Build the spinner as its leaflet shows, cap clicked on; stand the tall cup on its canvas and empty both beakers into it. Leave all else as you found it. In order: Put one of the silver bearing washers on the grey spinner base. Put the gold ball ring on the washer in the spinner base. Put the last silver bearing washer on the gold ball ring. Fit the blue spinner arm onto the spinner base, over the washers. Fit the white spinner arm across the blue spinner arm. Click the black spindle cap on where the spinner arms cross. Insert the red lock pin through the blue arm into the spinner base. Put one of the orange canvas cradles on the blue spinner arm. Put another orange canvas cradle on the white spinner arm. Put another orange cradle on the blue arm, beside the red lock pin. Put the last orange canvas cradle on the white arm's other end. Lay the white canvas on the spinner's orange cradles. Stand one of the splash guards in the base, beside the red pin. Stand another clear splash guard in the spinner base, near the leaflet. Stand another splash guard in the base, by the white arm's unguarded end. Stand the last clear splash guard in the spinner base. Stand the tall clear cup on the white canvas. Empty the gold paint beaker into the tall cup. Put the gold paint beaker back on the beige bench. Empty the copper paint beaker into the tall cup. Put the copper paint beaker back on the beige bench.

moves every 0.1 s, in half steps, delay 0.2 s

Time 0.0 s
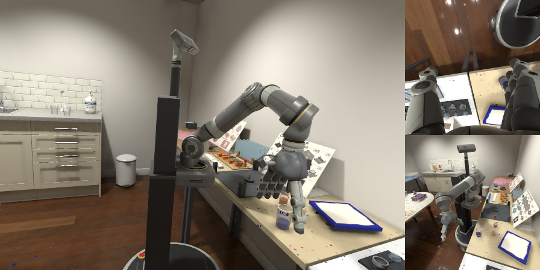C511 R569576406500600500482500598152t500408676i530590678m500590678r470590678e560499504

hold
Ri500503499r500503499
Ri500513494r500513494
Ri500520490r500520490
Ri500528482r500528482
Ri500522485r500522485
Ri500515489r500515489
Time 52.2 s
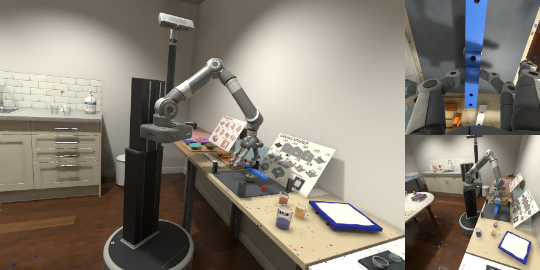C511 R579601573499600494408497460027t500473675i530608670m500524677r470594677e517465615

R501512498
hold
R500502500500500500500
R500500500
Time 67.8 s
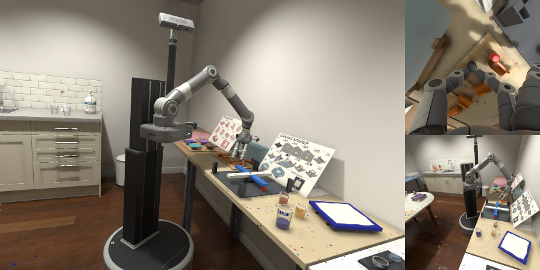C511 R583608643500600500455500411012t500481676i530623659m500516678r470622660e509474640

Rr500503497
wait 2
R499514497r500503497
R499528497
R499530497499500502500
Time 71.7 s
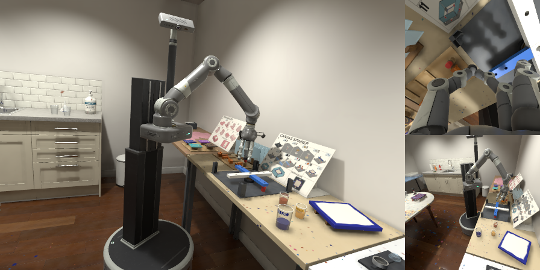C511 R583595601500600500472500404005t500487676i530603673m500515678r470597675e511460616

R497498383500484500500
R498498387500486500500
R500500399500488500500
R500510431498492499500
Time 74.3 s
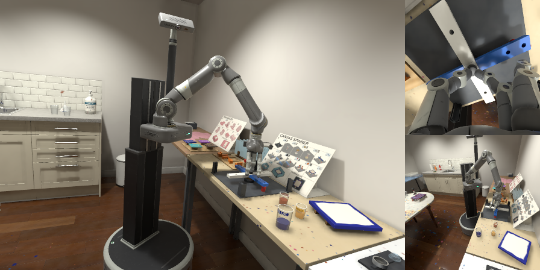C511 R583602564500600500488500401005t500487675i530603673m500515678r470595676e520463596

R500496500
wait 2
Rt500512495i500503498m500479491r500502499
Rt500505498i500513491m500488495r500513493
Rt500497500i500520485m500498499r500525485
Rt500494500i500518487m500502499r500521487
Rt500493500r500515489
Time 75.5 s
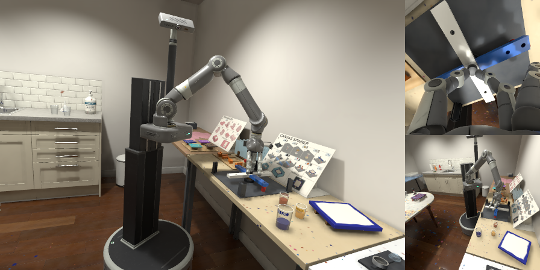C511 R583601564500600500488500401013t500481676i530621660m500517678r470624658e519463596

hold
hold
R499476502t500493499m500508500
R500456511500498500500
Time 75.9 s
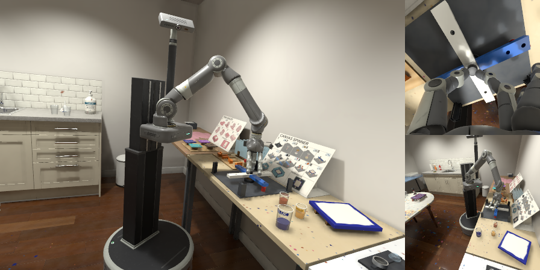C511 R583601565500600500488500401013t500481676i530624657m500517678r470625657e519463596

R503466546500492500500
R507490585497486501500t500496500
R510504610496482500500
R512508617498482499500
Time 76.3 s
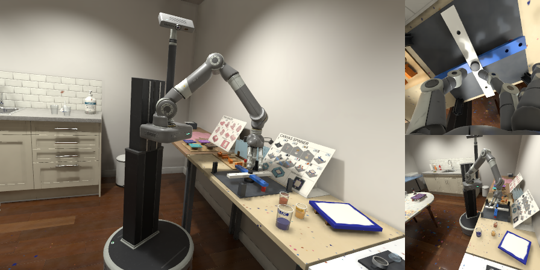C511 R583595571500600500492500400026t500475676i530624657m500524678r470625657e515459601

R508508615498482499500
R508510615497482501500
R509510618497482501500
R510510616498482499500
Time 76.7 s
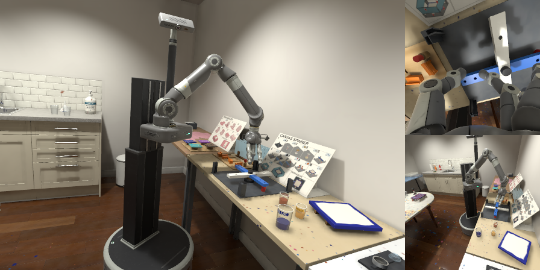C511 R585596596500600497506497400028t500473676i530624657m500525678r470625657e513461613

R509508607498484499500
R507508595498484499500
R506514567498488499500
R503520536
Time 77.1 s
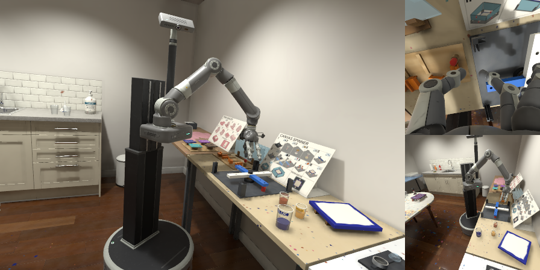C511 R587599621501600495519495402028t500473676i530624657m500525678r470625657e512465624

R502514512
hold
hold
hold
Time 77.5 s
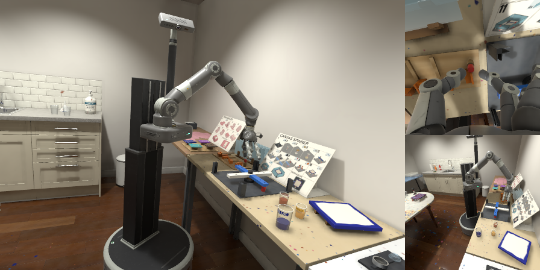C511 R588602628501600494522494403028t500473676i530624657m500524678r470625657e513467627

hold
R497512501502498501500
R497522503
R497524501
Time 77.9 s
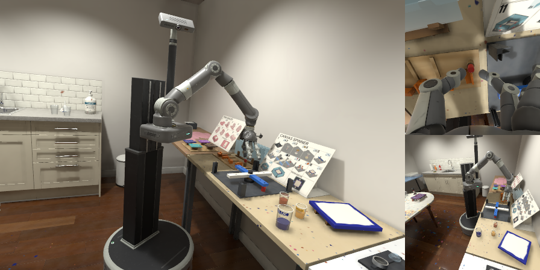C511 R587602628501600495523495403028t500473676i530624657m500525678r470625657e513468626

R500516500e503510508
R498512499e501508507
R498512499e503506503
hold
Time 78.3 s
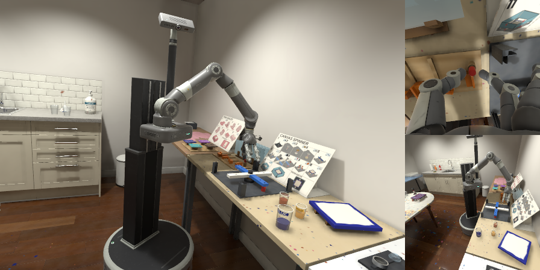C511 R587607629501600495523495403028t500473676i530624657m500525678r470625657e514470628

hold
R500500500
Rt500505500m500496500
hold
hold
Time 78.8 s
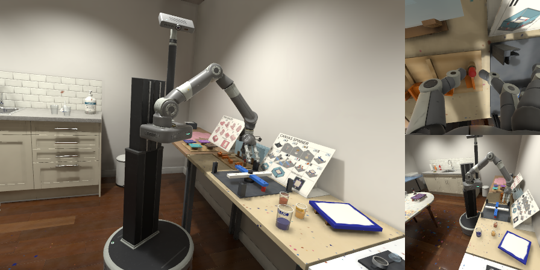C511 R587608629501600495523495403028t500473676i530624657m500524678r470625657e515471628

Rt500505500m500496500
Rt500504500m500496500
hold
hold
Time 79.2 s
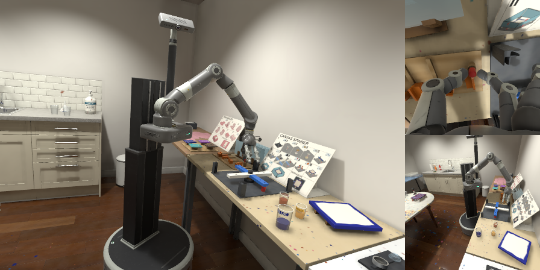C511 R587608629501600495523495403017t500479676i530624657m500520678r470625657e515471628

Rt500505498i500496503m500493497r500497502
Rt500508497i500493506m500487495r500493506
Rt500509497i500492506m500487495r500493506
Rt500509497i500492506m500487496r500492506
Ri500492506r500492506
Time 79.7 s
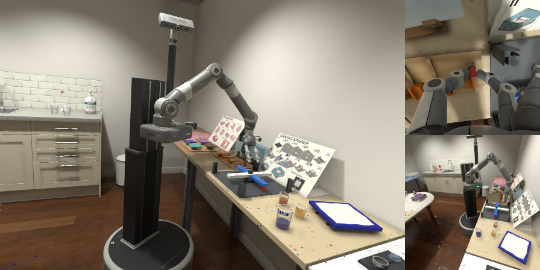C511 R587608629501600495523495403013t500481675i530620660m500517677r470621660e515471628

Ri500492505m500487495r500492506
Ri500492505r500492505
Ri500492505r500492505
R500492500i500493504r500492505
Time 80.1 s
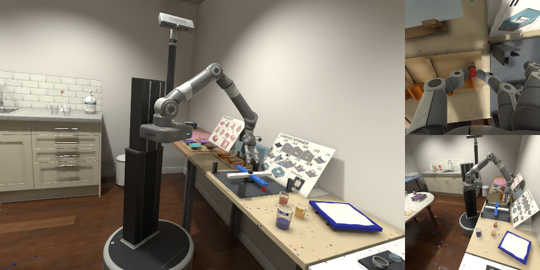C511 R587608629501600495523495403012t500482675i530609668m500517677r470610668e515471628

R500476500i500493504r500492505
R500456496500502500500i500493504r500493504
R500436489500504500500
R502438462500514500500i500495503
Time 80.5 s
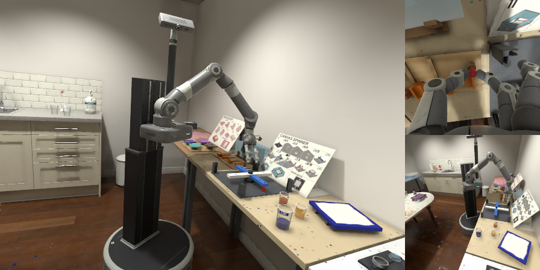C511 R587604629501600495523495403012t500481675i530602672m500517677r470602674e513468627

R506460421500530500500i500495502
R510482390502540501500
R511492380502544501500
R509496381499544502500
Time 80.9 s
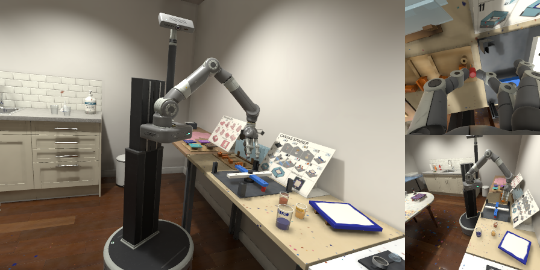C511 R588593613500600496503496400012t500481675i530595676m500517677r470599675e511463620

R508496383499544502500
R509496381498544499500
R510496379498544499500
R509494381500544500500
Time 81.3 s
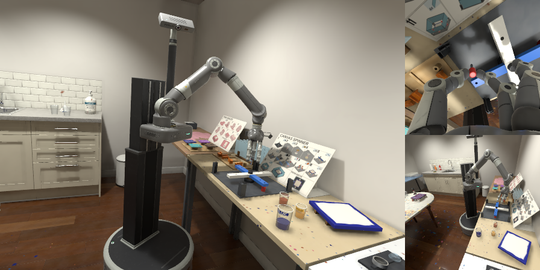C511 R591593587498600496469496405012t500481675i530594676m500517677r470599675e516464612

R509496381500544500500
R509496381498544499500
R509494381498542499500
R509494385500542500500
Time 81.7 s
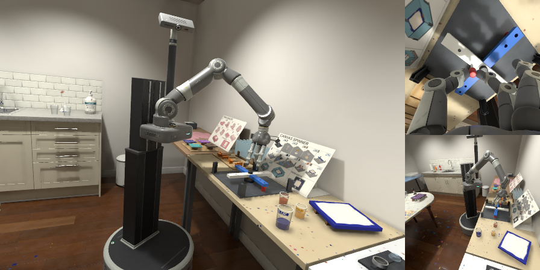C511 R592592564497600497443495418012t500482675i530594676m500517677r470599675e523468603

R509498392500540500500
R506504414499530497500
R504512448499518497500
R501512475498510499500
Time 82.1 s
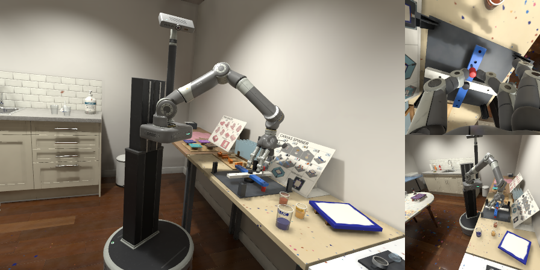C511 R595591539496600498420495440012t500482675i530594676m500517677r470599675e529474592

R501506492
R501502498
hold
hold
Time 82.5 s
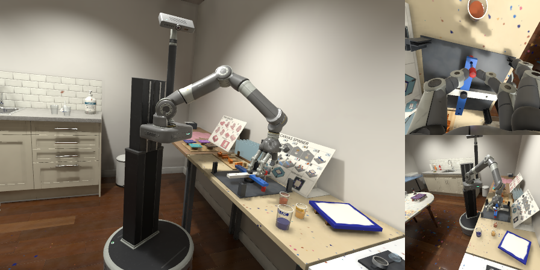C511 R595593534496600497417495445012t500482675i530594676m500517677r470599675e531476591

hold
R502510501503500503500
R504520500503500508500
R503524497
R502520501501500503500
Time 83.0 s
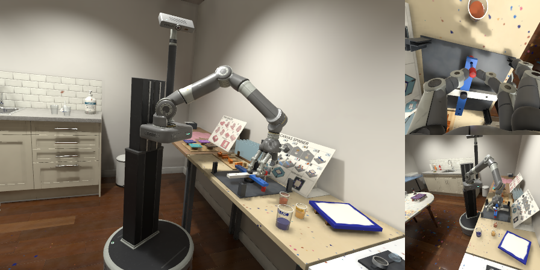C511 R595595534493600499417494445012t500482675i530594676m500517677r470599675e532479590

R497516501
R500516500
R500516500
R500516500
